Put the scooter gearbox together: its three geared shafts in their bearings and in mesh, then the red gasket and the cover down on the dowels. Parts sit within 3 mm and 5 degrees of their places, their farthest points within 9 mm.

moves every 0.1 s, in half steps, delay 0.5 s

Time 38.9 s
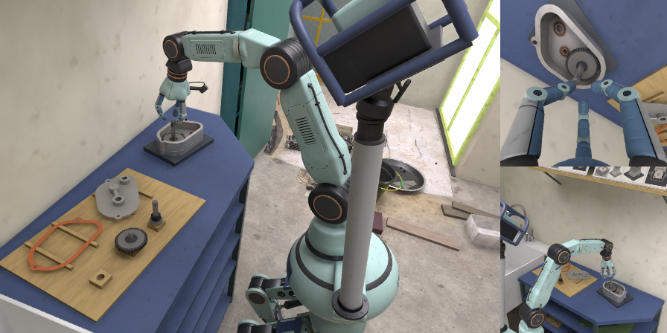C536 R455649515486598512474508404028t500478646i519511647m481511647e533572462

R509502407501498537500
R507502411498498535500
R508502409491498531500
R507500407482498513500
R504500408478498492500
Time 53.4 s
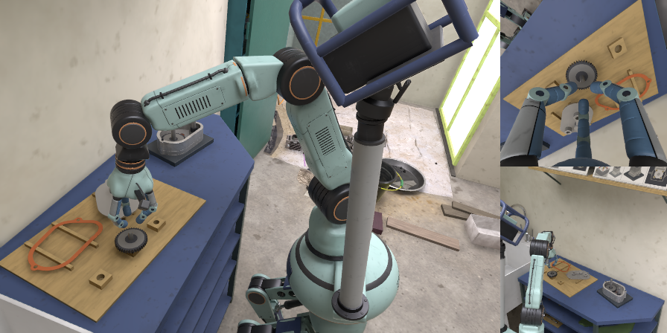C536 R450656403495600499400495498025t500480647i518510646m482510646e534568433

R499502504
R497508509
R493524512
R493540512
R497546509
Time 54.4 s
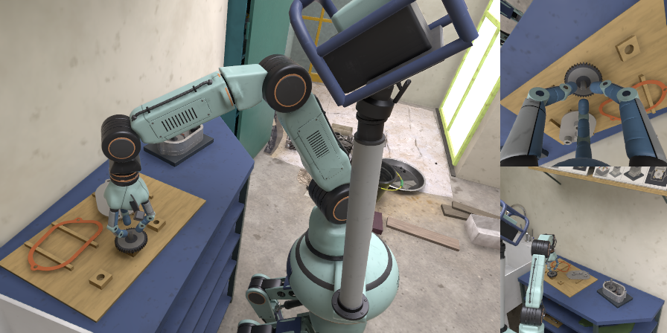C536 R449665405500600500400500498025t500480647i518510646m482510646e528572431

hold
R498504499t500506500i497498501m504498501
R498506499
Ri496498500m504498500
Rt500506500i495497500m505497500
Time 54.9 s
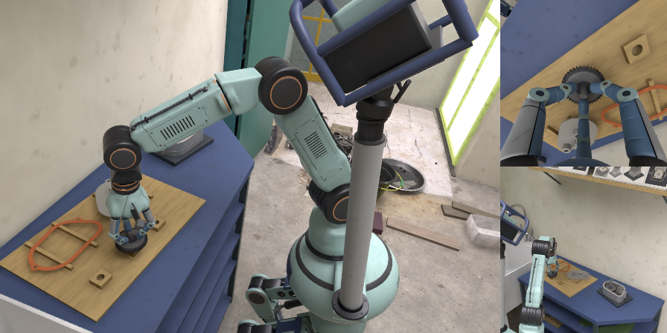C536 R449670405500600500400500498025t500480647i518510646m482510646e526574431

Rt500506500i495497500m505497500
Rt500506500i495497500m505497500
Rt500500499i495497499m505497499
Rt500503499i497499499m503498499
Rt500512494i487493492m513492492
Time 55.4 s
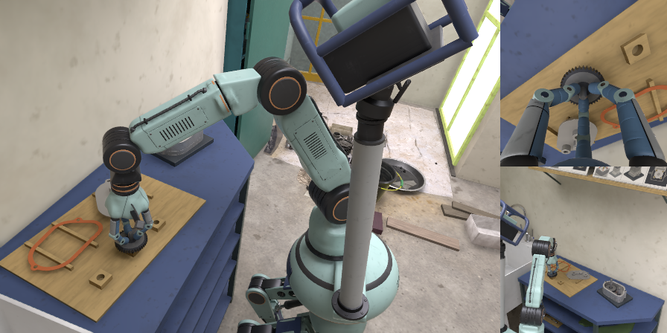C536 R449670405500600500400500498016t500486647i515508647m486509647e525574430

Rt500521489i478488484m523487484
R500498500t500525484i472484477m529483476
R500492500
R500478500
R500462500t500522486
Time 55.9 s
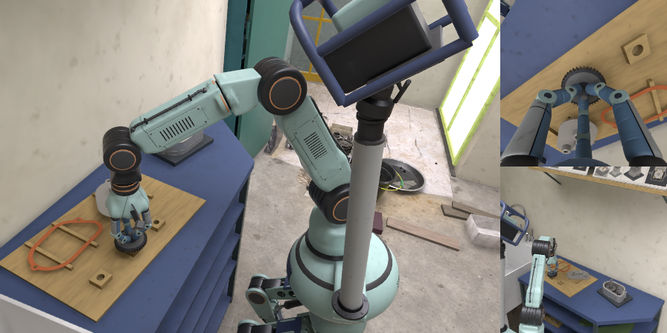C536 R449670405500600500400500498008t500489647i511506647m489506648e525574430

R500446504500502500500
R502432511
R504426529500506500500
R506426547500510500500
R505428566500512500500
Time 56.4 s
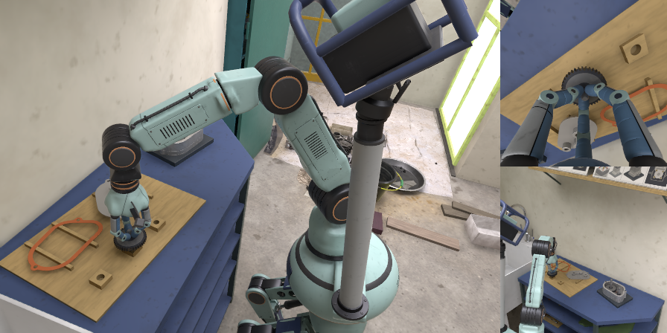C536 R449668405500600500400500498004t500492646i509506646m490506647e526574431

R507430577500514500500
R507434584500516500500
R508442586503514499500
R508456588503514499500
R507472584500516500500
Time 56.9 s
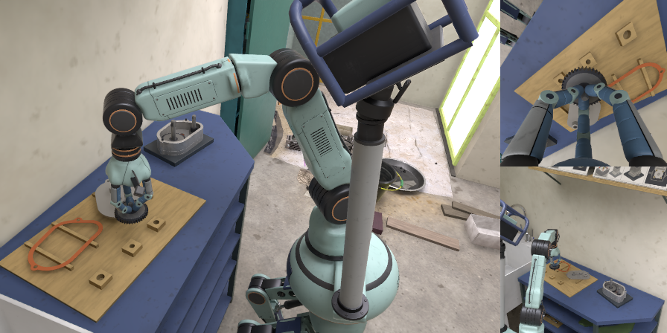C536 R450650413500600500400500503004t500492646i509506646m490506647e532570434

R507486584500514500500
R507494586503514499500
R508498586503514499500
R508498586502516501500
R508498586500516500500
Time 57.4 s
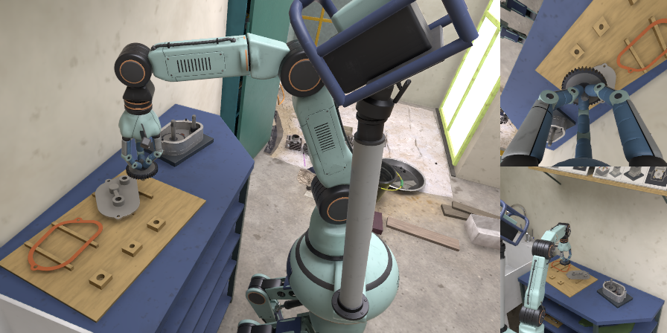C536 R451635436500600500401500517004t500492646i509506646m490506647e538567440

R507498584500514500500
R507500584502514501500
R507498584502514501500
R508498586503514499500
R507498586501514498500
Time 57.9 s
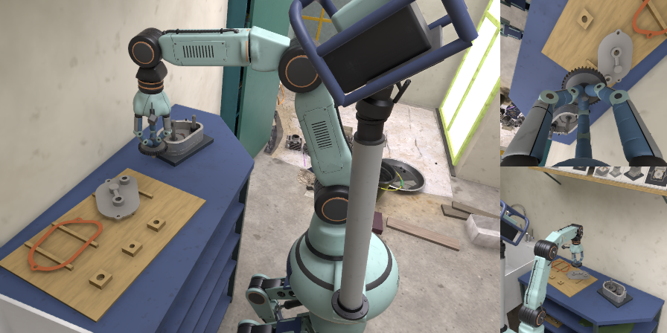C536 R453634459500600500405500531004t500492646i509506646m490506647e539566445

R507498586500516500500
R508498586502516501500
R509498584502514501500
R507498584502514501500m529484477
R507498584502514501500
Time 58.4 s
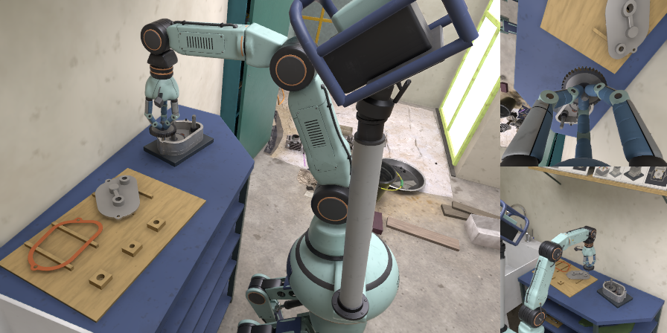C536 R455635482500600500410500543004t500492646i509506646m490506647e537568451

R507500584500514500500
R507508586500516500500
R507518584503514499500
R507532577503514499500
R506544570500512500500
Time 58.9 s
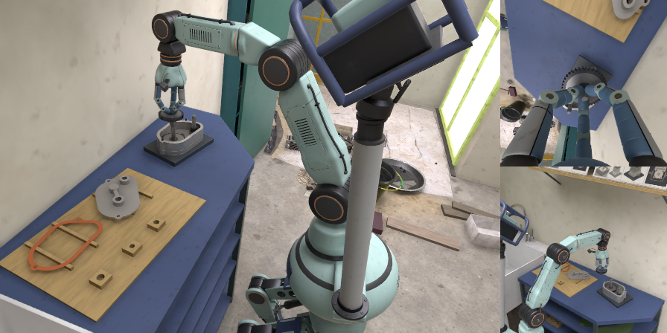C536 R457634506500600500417500555004t500492646i509506646m490506647e532573460

R504552553500510500500
R503554537502506501500
R502554518502504501500
R500550504
R500540500
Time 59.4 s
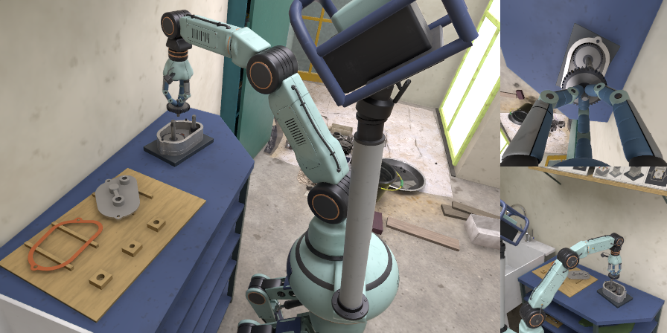C536 R458640528500600500425501566004t500492646i509506646m490506647e526581472

R500526500
R500514500
hold
hold
hold
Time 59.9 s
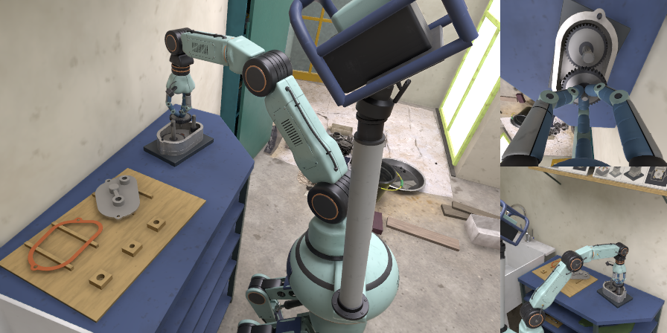C536 R459655535500600500428500569004t500492646i509506646m490506647e524586477

hold
R501502498502500501500
R501504496504500501500
R501508496504500501500
R501510498
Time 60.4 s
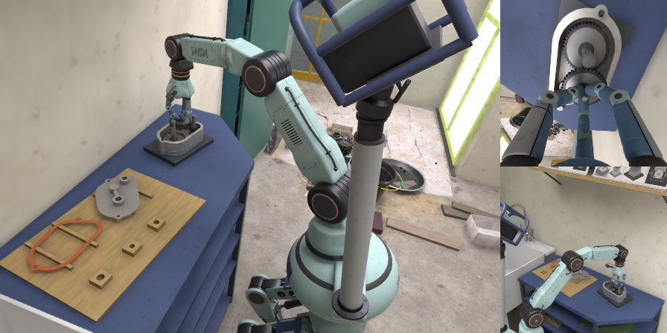C536 R459658535500600500428500569004t500492646i509506646m490506647e524586477

R501512498
R500510500
R500508500i474483478m529484476
R500508500
R501506498
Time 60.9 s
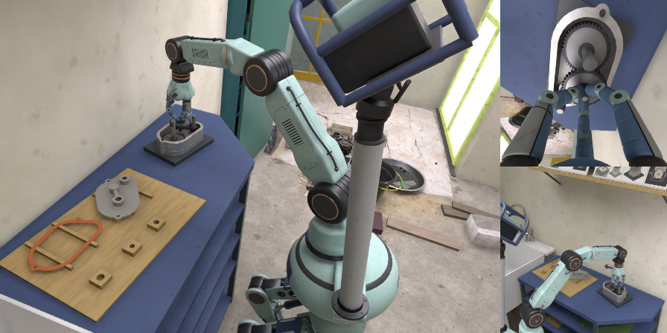C536 R459660534499600502428498569004t500492646i509506646m490506647e524585476

R501504498
R500506500502500501500
R500508500
R500510500
R500512500
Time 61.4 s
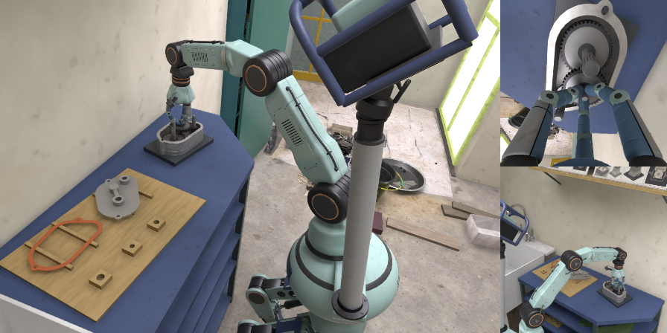C536 R459663534499600502428498569004t500492646i510505646m490506647e524585476

R500512500
R500514500
hold
hold
hold
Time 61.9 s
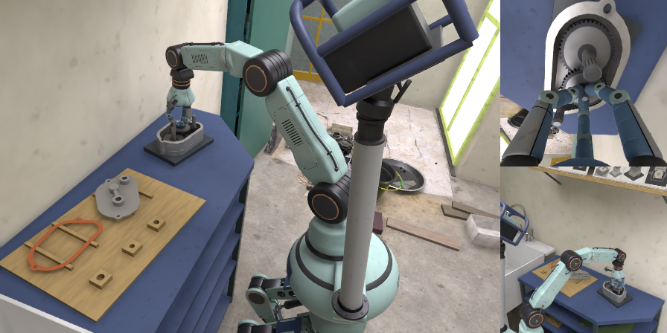C536 R459665534499600503428497569004t500492646i510505646m491506646e524585476

R498502499t500511494i485491491m516491490
Rt500501500i499500500m501500500
Rt500498500i502501500m498501500
R500502500t500496500i504502500m497502500
R500500500t500489499i508504499m493504499
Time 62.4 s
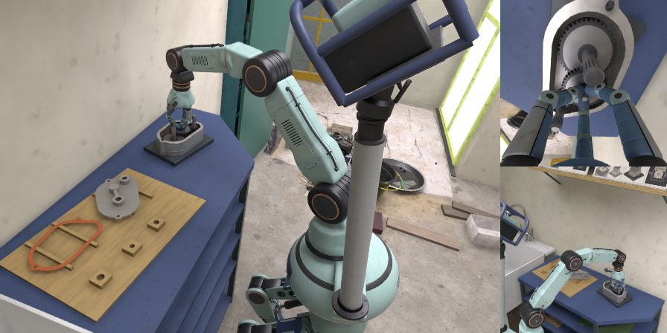C536 R459667534499600503428497569004t500492646i510505646m490506646e524585476

R500498500t500488500i509505500m492505499
R500494500t500489500i505503500m495503500
R500488500t500497500
R500472500
R501452498500498500500t500502500m501499500
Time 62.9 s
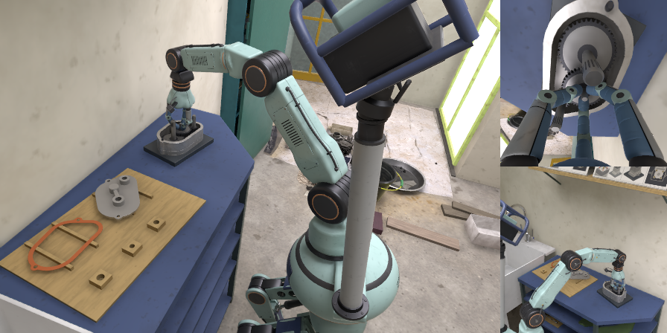C536 R459667534499600503428497569010t500489646i512507646m487507647e524586476

R498438493499494497500
R494434487499488497500
R488446474498480499500
R486462463498472499500
R485480465496472499500
